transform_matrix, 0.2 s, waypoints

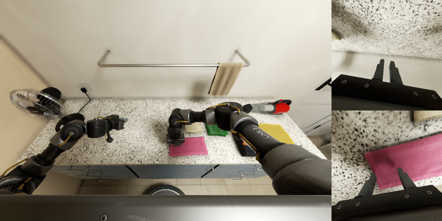R 440 -65 296, 0 -5 -100, 4 -100 5, 60. L 534 266 462, 70 -24 -68, 33 95 0, 16. Base. Head 0 50. Camera 127 1 1040, 64 0 -77, 0 -100 0
right matrix: 0.999 0.044 0.000 0.440 0.044 -0.998 -0.055 -0.065 -0.002 0.055 -0.998 0.296; gripper: 0.060
left matrix: -0.639 0.326 0.697 0.534 0.219 0.945 -0.242 0.266 -0.737 -0.002 -0.676 0.462; gripper: 0.016
base: 0.000 0.000 0.000
head: 0.001 0.873

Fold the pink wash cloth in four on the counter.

right matrix: 0.999 0.044 0.000 0.440 0.044 -0.997 -0.064 -0.049 -0.003 0.064 -0.998 0.291; gripper: 0.054
left matrix: -0.639 0.326 0.697 0.534 0.219 0.945 -0.242 0.266 -0.737 -0.002 -0.675 0.462
head: 0.003 0.873
